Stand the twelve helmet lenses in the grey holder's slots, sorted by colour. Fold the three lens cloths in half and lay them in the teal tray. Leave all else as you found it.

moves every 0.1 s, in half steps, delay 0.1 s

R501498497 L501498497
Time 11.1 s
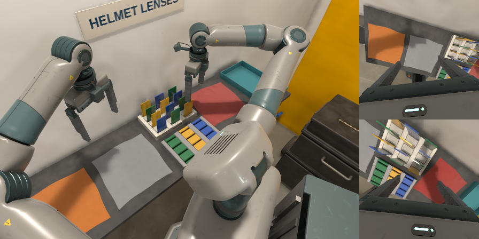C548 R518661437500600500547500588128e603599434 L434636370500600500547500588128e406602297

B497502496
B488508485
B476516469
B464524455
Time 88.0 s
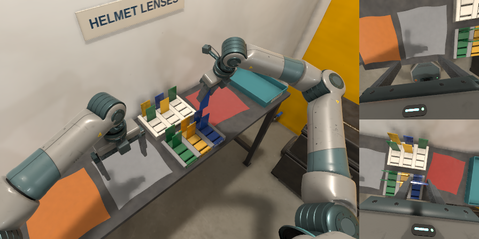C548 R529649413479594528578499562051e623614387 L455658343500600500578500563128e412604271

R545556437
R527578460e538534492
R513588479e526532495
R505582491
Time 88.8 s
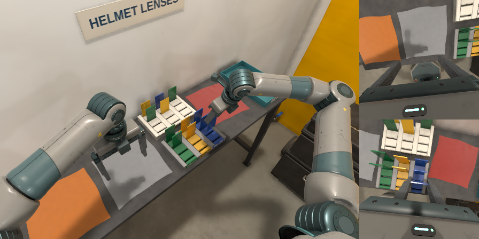C548 R535672405479594527578499562051e632624385 L455658343500600500578500563128e412604271

R501530497
hold
R498506496
hold
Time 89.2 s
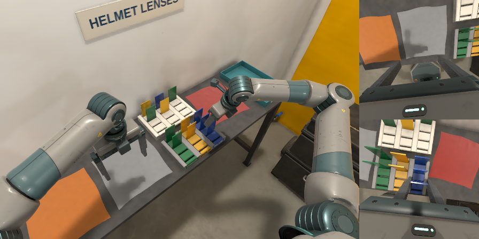C548 R535676405479594527578499562051e633626385 L455658343500600500578500563128e412604271

R498498496
hold
hold
R501500497
R499504498
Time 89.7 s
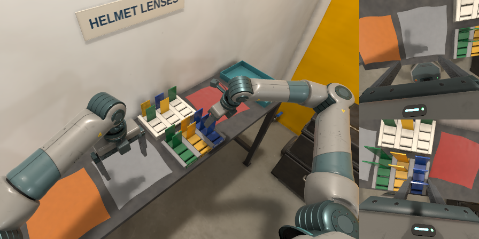C548 R535676405479594527578499562051e633626385 L455658343500600500578500563128e412604271

R499508498
R499512498
R498512496
R500512496
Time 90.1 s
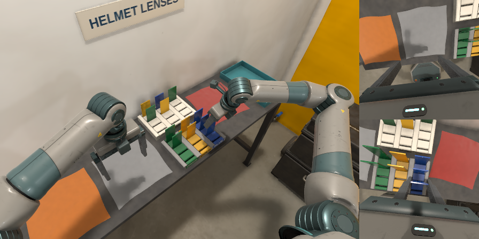C548 R535678405479594527578499562051e633626385 L455658343500600500578500563128e412604271

R500512496
R501512497
R499512498
R499512498
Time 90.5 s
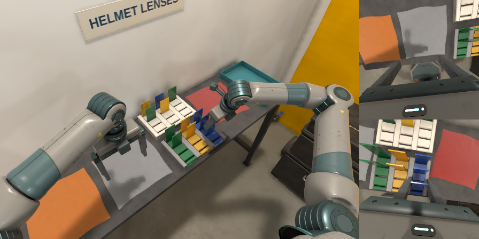C548 R535680405479594527578499562051e633627385 L455658343500600500578500563128e412604271

R499512498498500501500
R499512498
R499512498
R500510496
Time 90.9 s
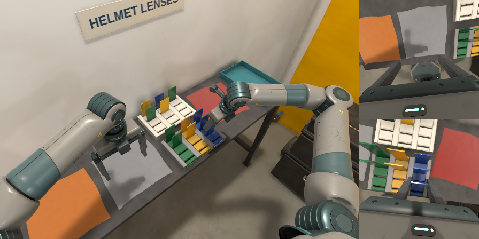C548 R535683405479594526578500562051e633628385 L455658343500600500578500563128e412604271

hold
R499498498
R499498498
hold
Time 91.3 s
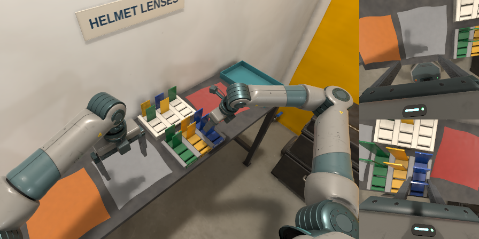C548 R535683405479594526578500562051e633629385 L455658343500600500578500563128e412604271

hold
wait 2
R501498497500500500515
R501498497501500502514
hold
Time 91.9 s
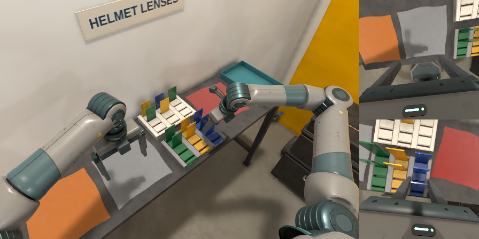C548 R535684405479594526578500562065e634629385 L455658343500600500578500563128e412604271

hold
hold
hold
R499490498
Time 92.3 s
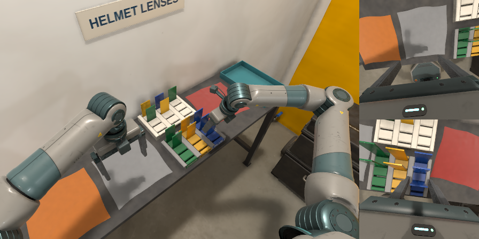C548 R535683405478594526578501562065e634629385 L455658343500600500578500563128e412604271

R499480498
R499468498502500499500
R498460496
R498452496
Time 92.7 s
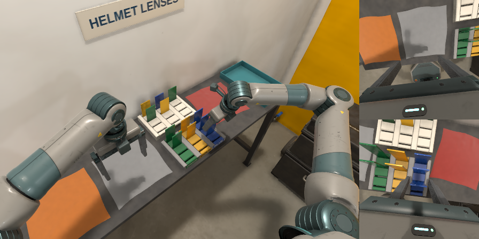C548 R535680405479594527578500562065e634628385 L455658343500600500578500563128e412604271

R498442496
R496434500
R487432505
R467442519
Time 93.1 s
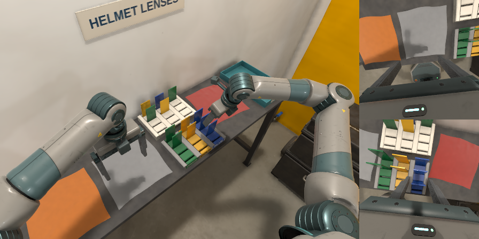C548 R534670405478594527578500562065e632624386 L455658343500600500578500563128e412604271

R448460531501500497500
R432478540e423478524
R426490545e421480523
R424496546
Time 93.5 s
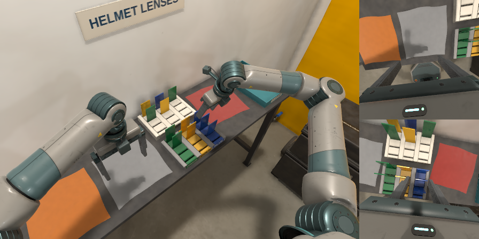C548 R525665411480594527578499562065e621620389 L455658343500600500578500563128e412604271

R424498546
R425498547
R425498547
R425498547
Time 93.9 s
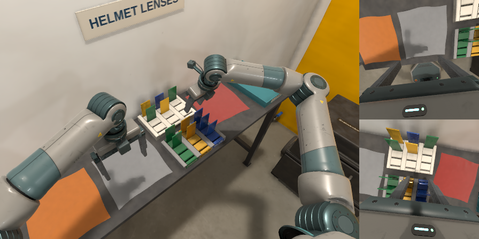C548 R512665420480594527578499562065e608619392 L455658343500600500578500563128e412604271

R424498546
R424498546
R424496546
R424496546
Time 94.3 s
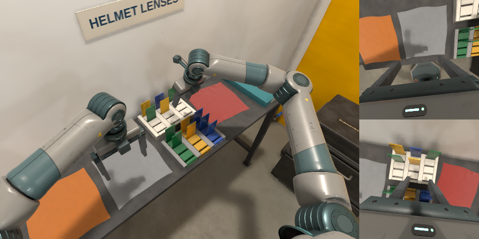C548 R499665428480594526578499562065e594619393 L455658343500600500578500563128e412604271

R426498547
R426504547
R431512542
R446532532
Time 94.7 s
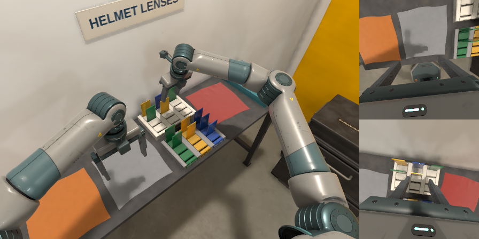C548 R487666436480594526578499562065e580619393 L455658343500600500578500563128e412604271

R467550519
R486562508
R494562502
R500554500
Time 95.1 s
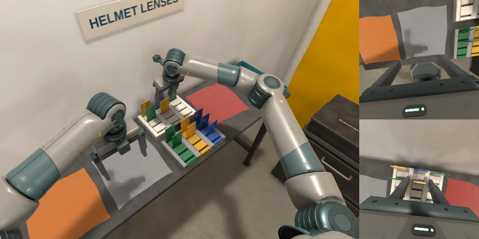C548 R482675439480594527578499562065e576623394 L455658343500600500578500563128e412604271

R501546497
R501536497e503518501
R501526497e498510501
R501516497
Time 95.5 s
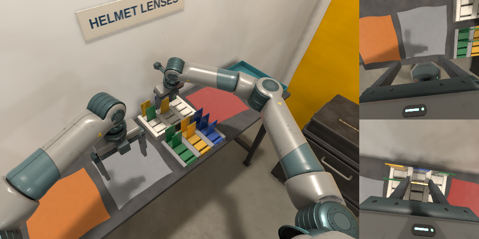C548 R482683439479594527578499562065e577627394 L455658343500600500578500563128e412604271

hold
hold
hold
hold
R499496498500500500496
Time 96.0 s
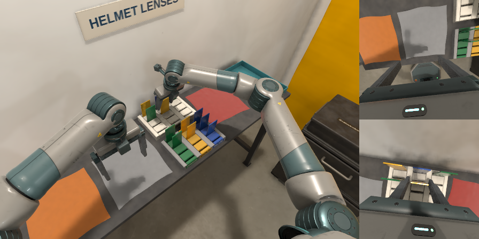C548 R482684439479594527578499562065e577627394 L455658343500600500578500563128e412604271

hold
R498496496500500500496
R500496496500500500496
R500498496500500500496
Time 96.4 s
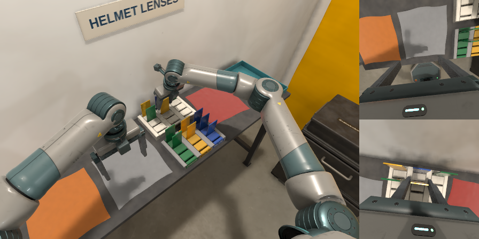C548 R482684439480594527578499562057e577627394 L455658343500600500578500563128e412604271

R501498497500500500496
R501498497500500500496
R501498497500500500496
hold
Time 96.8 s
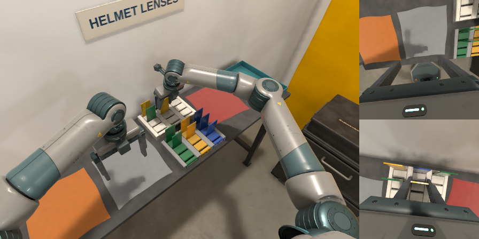C548 R482684439479594527578499562051e577627394 L455658343500600500578500563128e412604271

R501498497500500500496
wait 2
R499490498
R499480498
R499466498
R501454497
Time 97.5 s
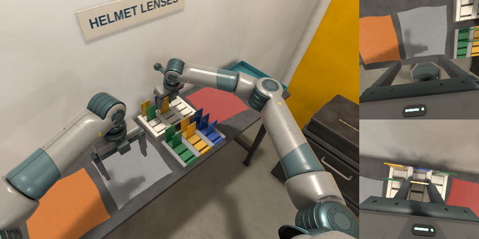C548 R482681439479594527578499562051e577626394 L455658343500600500578500563128e412604271

R501444497
R501434497
R498422496
R500412496
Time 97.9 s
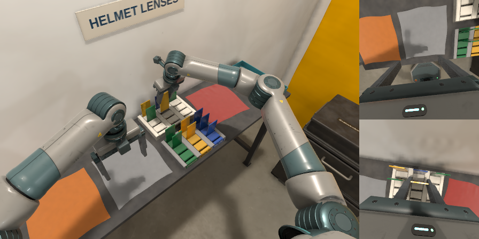C548 R482672439479594527578500562051e576621393 L455658343500600500578500563128e412604271

R500400496
R506396493
R517402478
R532416458
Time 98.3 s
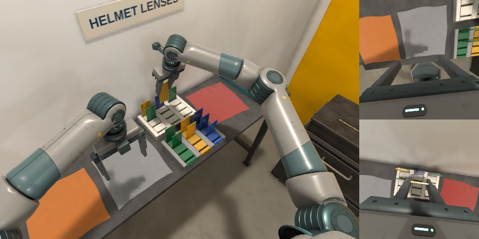C548 R483655438479594527578500562051e575613391 L455658343500600500578500563128e412604271

R551444435
R563470419
R571492411
R572498408498500501500
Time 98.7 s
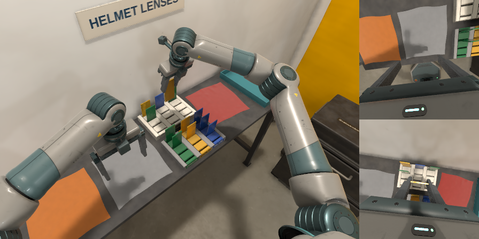C548 R492648427479594528578499562051e586610392 L455658343500600500578500563128e412604271

R571500407e577500497
R570500405
R572500404
R573500406
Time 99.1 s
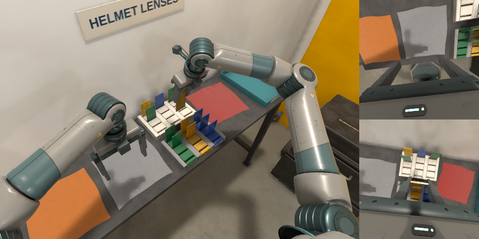C548 R504648412478594528578500562051e600610391 L455658343500600500578500563128e412604271

R573502406
R570506409
R559530420
R547556437e542522497
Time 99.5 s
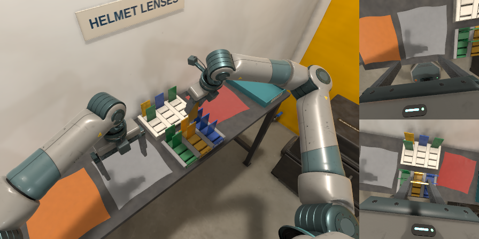C548 R516650397478594528578500562051e611611390 L455658343500600500578500563128e412604271

R528578460
R513586479
R503584492
R500576496
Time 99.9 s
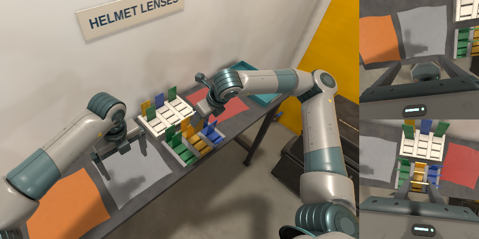C548 R519663392479594527578500562051e615617390 L455658343500600500578500563128e412604271

R501562497
R501552497
R499538498
R498530496
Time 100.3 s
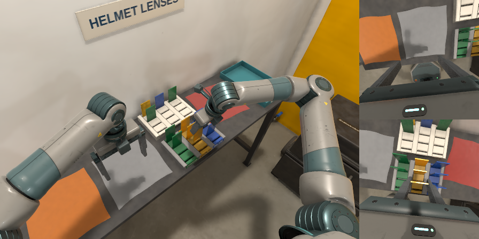C548 R519673392479594527578500562051e616622391 L455658343500600500578500563128e412604271

R499516498
hold
R501500497
hold
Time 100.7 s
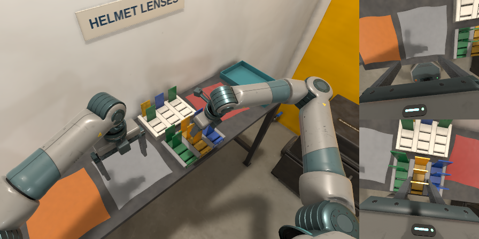C548 R519676393479594527578500562051e616623391 L455658343500600500578500563128e412604271

hold
R498500496
R498504496
R498510496
R499512498
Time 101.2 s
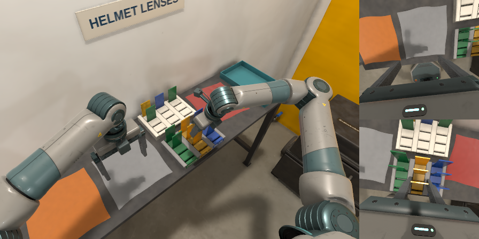C548 R519677392479594527578500562051e616624391 L455658343500600500578500563128e412604271

R501512497
R501512497
R500512496
R500512496
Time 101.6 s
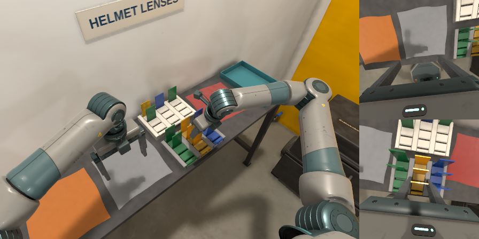C548 R519679392479594527578500562051e616625391 L455658343500600500578500563128e412604271

R498512496e498500501
R499512498
R499512498
R499512498
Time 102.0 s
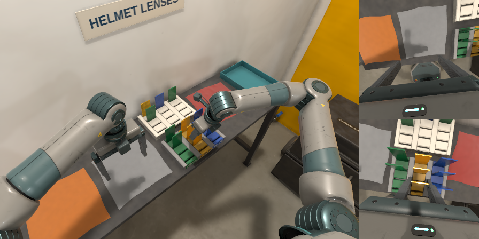C548 R519682392479594527578500562051e616625391 L455658343500600500578500563128e412604271

R501514497
R501512497
R500506496
R499498498
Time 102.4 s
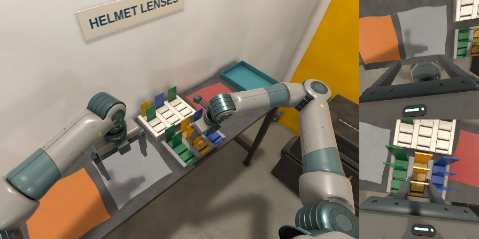C548 R519684392479594527578500562051e617626391 L455658343500600500578500563128e412604271

hold
R499498498
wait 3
R500498496500500500514
hold
hold
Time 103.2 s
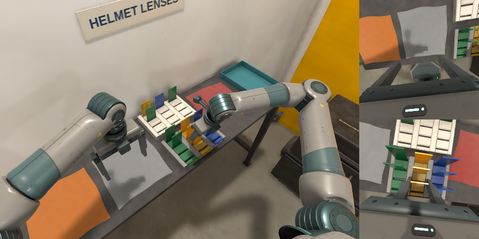C548 R519684392479594527578500562051e616626391 L455658343500600500578500563128e412604271

hold
hold
hold
hold
hold
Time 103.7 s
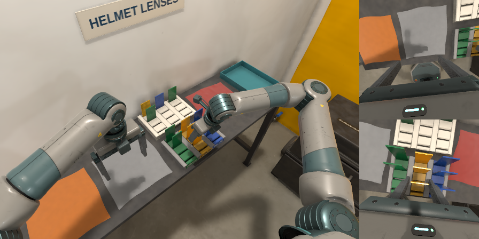C548 R519684392479594527578500562065e616626391 L455658343500600500578500563128e412604271

hold
hold
R499490498
R499482498
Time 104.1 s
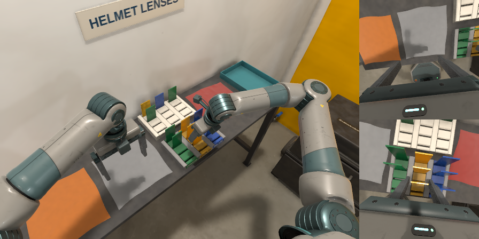C548 R519684392479594527578500562065e616626391 L455658343500600500578500563128e412604271

R499470498
R498460496
R498450496
R499442498
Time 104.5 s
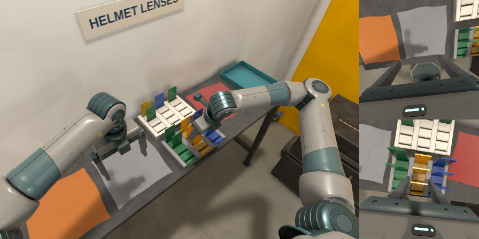C548 R519679392479594527578500562065e616624391 L455658343500600500578500563128e412604271

R496434502
R489432505
R468442518
R447460529
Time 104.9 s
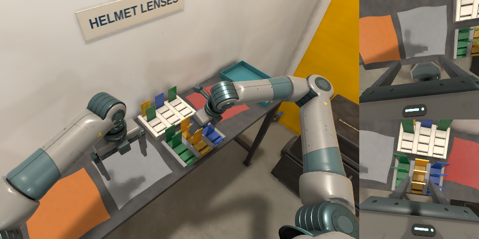C548 R518669393479594527578500562065e614619391 L455658343500600500578500563128e412604271

R432478540e430484510
R426490545e426488510
R426496547e430492508
R426498547
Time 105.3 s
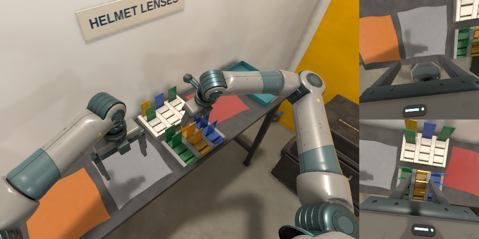C548 R507665400479594526578500562065e603617392 L455658343500600500578500563128e412604271

R425498547
R425496547
R425498547
R425498547
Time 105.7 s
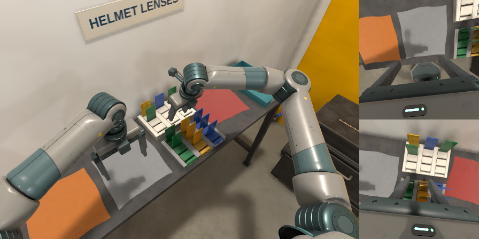C548 R495665408479594526578500562065e591616393 L455658343500600500578500563128e412604271

R424498546
R425498547
R425498547
R425498547
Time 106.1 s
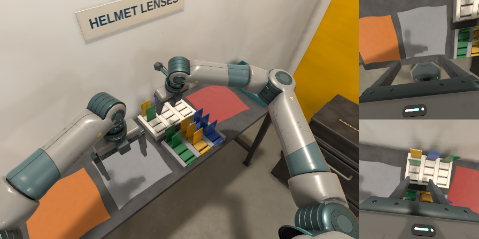C548 R482665417479594526578500562065e578617393 L455658343500600500578500563128e412604271

R426504545
R431512542
R446534532
R467552520
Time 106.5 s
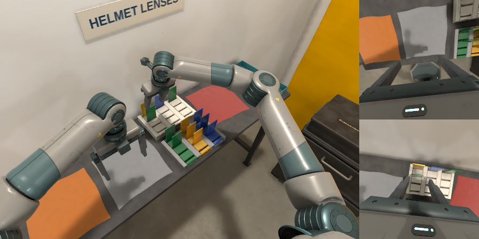C548 R470667424479594526578500562065e565618391 L455658343500600500578500563128e412604271

R487562510
R497562503
R500554500
R499546498
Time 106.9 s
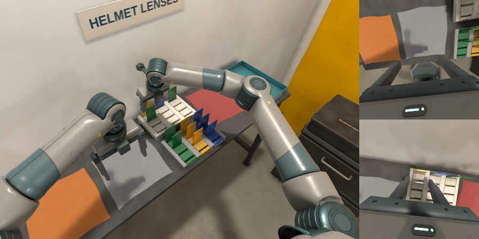C548 R467677427479594526578500562065e564624391 L455658343500600500578500563128e412604271

R501536497
R501526497
R501516497
hold
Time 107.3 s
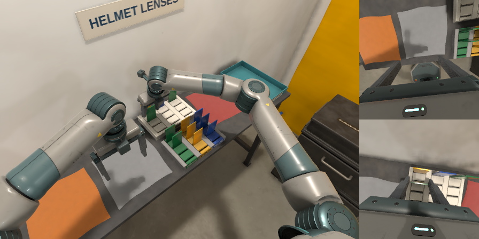C548 R467683427479594527578500562065e565627392 L455658343500600500578500563128e412604271

hold
hold
R501498497500500500496
hold
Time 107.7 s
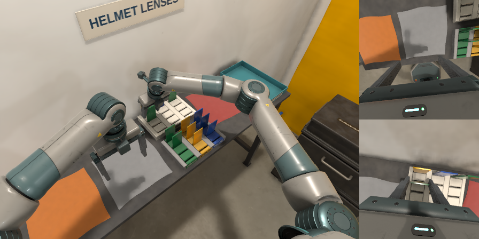C548 R467684427479594527578500562063e565627392 L455658343500600500578500563128e412604271

R501498497500500500496
hold
R501496497502500499496
hold
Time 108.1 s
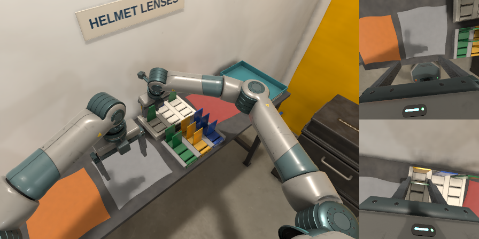C548 R467684427479594527578500562053e565627392 L455658343500600500578500563128e412604271

R501496497500500500496
hold
R501498497500500500496
hold
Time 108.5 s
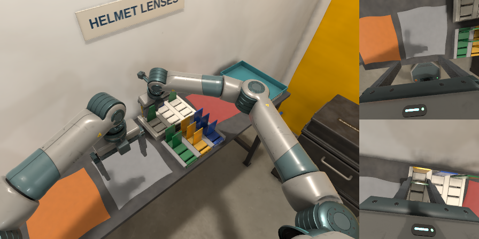C548 R467684426479594527578500562051e565627392 L455658343500600500578500563128e412604271

hold
hold
R499490498
R499480498
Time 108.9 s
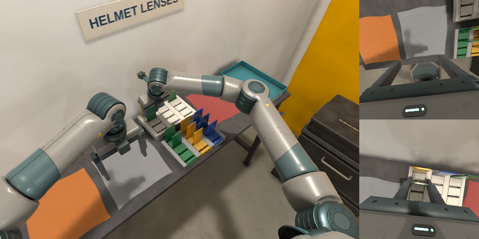C548 R467684426479594527578499562051e565627392 L455658343500600500578500563128e412604271

R499466498
R501456497
R501444497
R501436497
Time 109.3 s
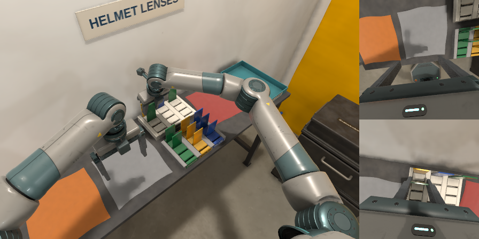C548 R467677427479594527578499562051e564623391 L455658343500600500578500563128e412604271

R501422497
R500414496
R500402496e485448485
R503396492e484444483
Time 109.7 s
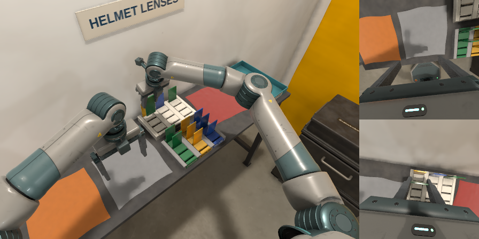C548 R467664426479594527578500562051e563616390 L455658343500600500578500563128e412604271

R517400478e501446487
R532416458
R551444435
R564470421
